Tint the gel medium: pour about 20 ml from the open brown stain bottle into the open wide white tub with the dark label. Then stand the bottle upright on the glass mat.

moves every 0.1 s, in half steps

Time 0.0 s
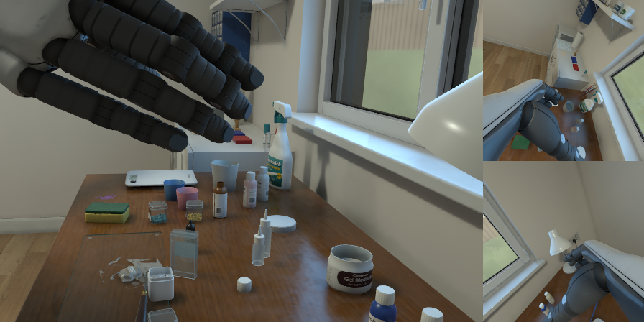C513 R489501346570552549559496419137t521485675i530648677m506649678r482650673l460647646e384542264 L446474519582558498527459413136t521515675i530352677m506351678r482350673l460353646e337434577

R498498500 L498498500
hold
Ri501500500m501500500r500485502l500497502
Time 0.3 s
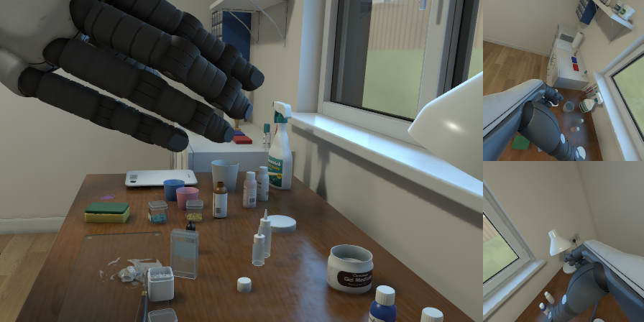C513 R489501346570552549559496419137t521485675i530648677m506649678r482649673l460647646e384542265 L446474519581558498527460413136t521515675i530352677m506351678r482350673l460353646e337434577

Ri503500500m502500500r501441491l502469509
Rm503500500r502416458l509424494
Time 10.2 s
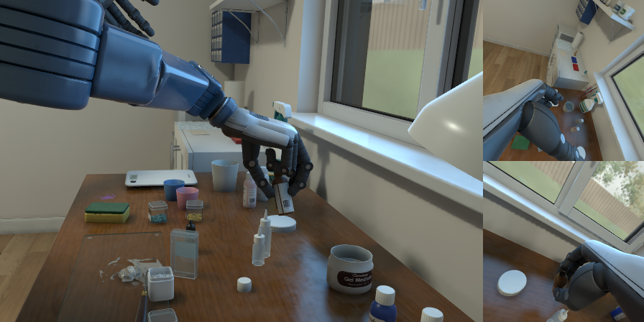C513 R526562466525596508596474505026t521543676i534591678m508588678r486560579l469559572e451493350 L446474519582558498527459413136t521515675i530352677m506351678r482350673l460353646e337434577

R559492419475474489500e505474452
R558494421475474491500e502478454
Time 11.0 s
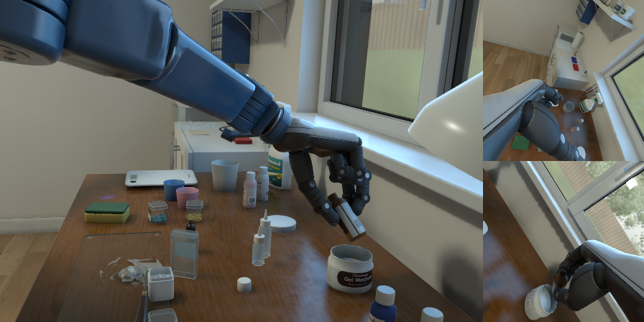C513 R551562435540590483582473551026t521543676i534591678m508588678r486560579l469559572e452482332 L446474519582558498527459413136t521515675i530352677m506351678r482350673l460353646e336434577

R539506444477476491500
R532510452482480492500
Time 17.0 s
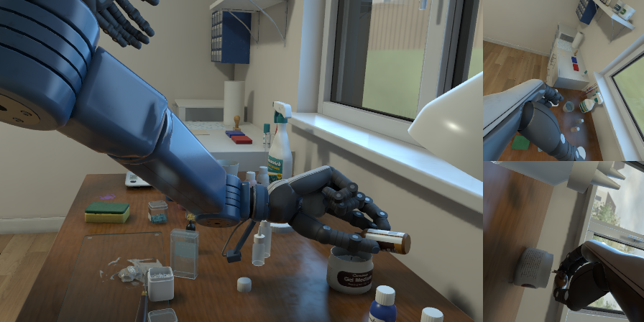C513 R561570423583526451555475580026t521543676i534591678m509588678r486561579l469559572e451496345 L446474519581558498527459413136t521515675i530352677m506351678r482350673l460353646e337434577

R499496496509500510500
R501494496514502517500
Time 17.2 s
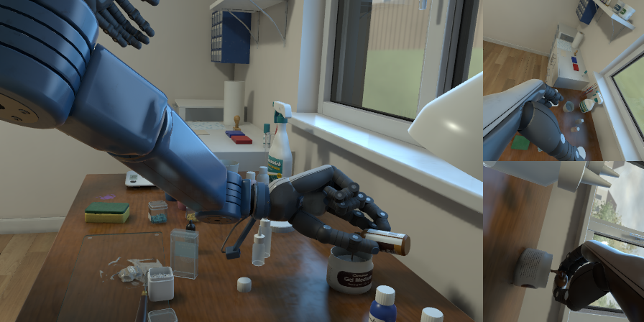C513 R561570423582530451556475579026t521543676i534591678m509588678r486561579l469559572e451495344 L446474519581558498527459413136t521515675i530352677m506351678r482350673l460353646e337434577

R502494498520500524500
R501490496522500526500
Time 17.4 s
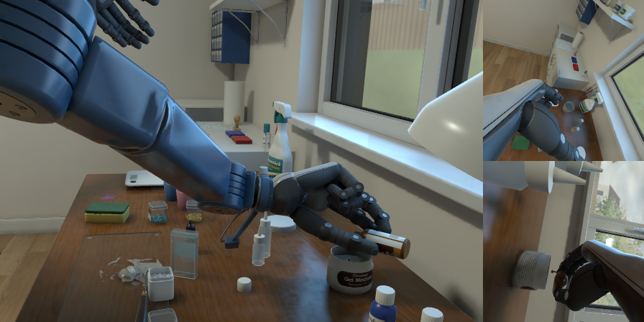C513 R561570423579540453559475577026t521543676i534591678m509588678r486561579l469559572e451494341 L446474519581558498527459413136t521515675i530352677m506351678r482350673l460353646e337434577

R501488494522500526500e503476477
R499486496523500528500
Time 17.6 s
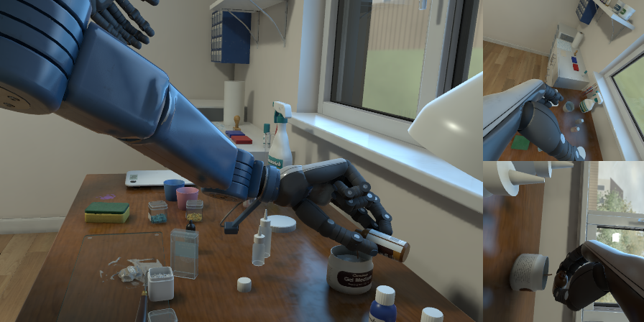C513 R561570423574551457561474575026t521543676i534591678m509588678r486561579l469559572e452491338 L446474519581558498527459413136t521515675i530352677m506351678r482350673l460353646e336434577

R501480496521500528500
R501478496521500528500
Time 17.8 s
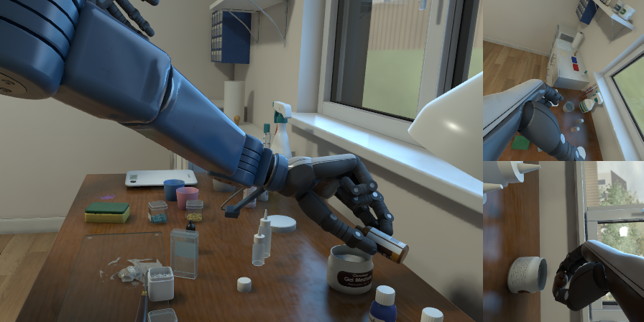C513 R561569423568562461564475573026t521543676i534591678m509588678r486561579l469559572e452488335 L446474519581558498527459413136t521515675i530352677m506351678r482350673l460353646e336434577

R501478496523500528500
R499478496524498525500
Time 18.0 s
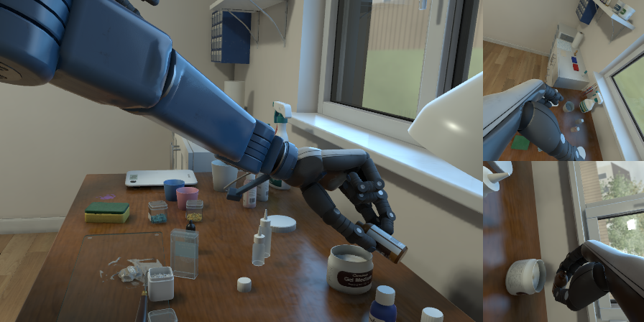C513 R561568423561571466567477571026t521543676i534591678m509588678r486561579l469559572e452485332 L446474519582558498527459413136t521515675i530352677m506351678r482350673l460353646e336434577

R499478496522500526500e502476489
R499484496517500521500e501480496
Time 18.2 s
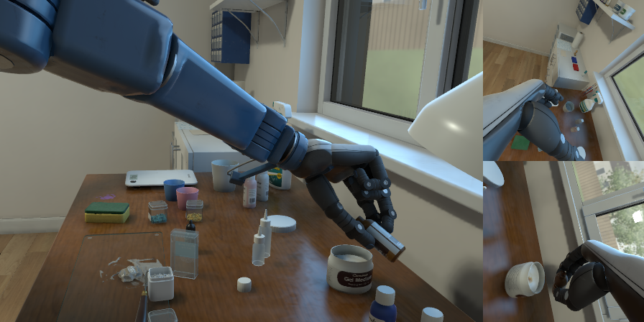C513 R560567423556577471568477570026t521543676i534591678m509588678r486561579l469559572e452482330 L446474519581558498527459413136t521515675i530352677m506351678r482350673l460353646e336434577

R500484498511500514500e503488503
R497494497508500508500e500496502
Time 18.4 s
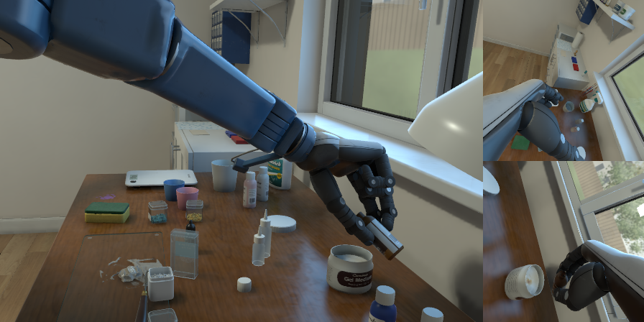C513 R560565423551582475570478568026t521543676i534591678m509588678r486561579l469559572e452480329 L446474519581558498527459413136t521515675i530352677m506351678r482350673l460353646e336434577

hold
hold
